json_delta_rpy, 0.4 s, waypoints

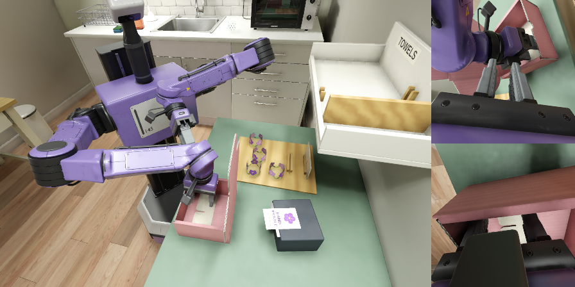R 468 -40 801, -6 -6 -100, 72 68 -8, 56. L 397 -15 955, 83 -16 -54, -55 -3 -84, 24. Base. Camera 838 -204 1418, -62 39 -68, 58 82 -6

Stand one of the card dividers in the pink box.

{"right": {"position": {"x": 0.1, "y": -0.4, "z": 0.3}, "rotation": {"roll": -0.3, "pitch": 0.3, "yaw": 0.0}}, "left": {"position": {"x": 15.8, "y": -83.1, "z": -18.3}, "rotation": {"roll": -0.1, "pitch": -19.6, "yaw": -7.7}}}
